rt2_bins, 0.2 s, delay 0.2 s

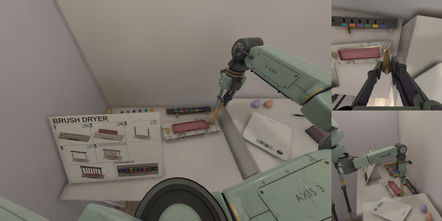R 725 -129 197, 0 0 -100, 39 -92 0, 22. Base. Camera 234 23 563, 68 20 -71, 28 -96 0

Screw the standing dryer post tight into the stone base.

0 128 128 128 128 128 37 217 128 128 128
